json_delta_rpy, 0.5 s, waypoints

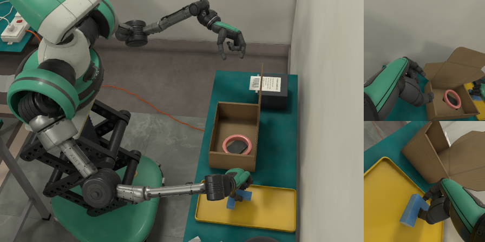R 631 -227 31, 36 0 -93, 9 100 3, 10, tips 15 27 125, 15 61 126, 6 44 68, -10 41 61, -21 40 55. L 563 206 230, 17 -82 -55, -98 -20 -1, 29, tips 15 -16 124, 15 -77 125, 6 -43 74, -10 -40 66, -22 -39 59. Base. Camera 682 -970 1236, -18 64 -75, 98 17 -9

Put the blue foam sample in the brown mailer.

{"right": {"position": {"x": -32.1, "y": 65.0, "z": 69.1}, "rotation": {"roll": -0.1, "pitch": -0.1, "yaw": -1.6}, "grip": 0.00, "thumb": {"thumb_x": 1.4, "thumb_y": 3.8, "thumb_z": -1.0}, "index": {"index_x": 0.3, "index_y": -4.8, "index_z": -1.3}, "middle": {"middle_x": -0.1, "middle_y": -0.2, "middle_z": 0.3}, "ring": {"ring_x": -0.2, "ring_y": -0.5, "ring_z": 0.6}, "little": {"little_x": 0.3, "little_y": 0.1, "little_z": -0.3}}, "left": {"position": {"x": -0.3, "y": 0.1, "z": 0.2}, "thumb": {"thumb_x": -0.2, "thumb_y": 0.4, "thumb_z": 0.1}, "index": {"index_x": 0.0, "index_y": 0.0, "index_z": -0.5}, "middle": {"middle_x": -0.1, "middle_y": 0.6, "middle_z": 0.1}, "ring": {"ring_x": -0.8, "ring_y": -0.1, "ring_z": 0.2}, "little": {"little_x": 0.3, "little_y": 0.0, "little_z": -0.1}}}
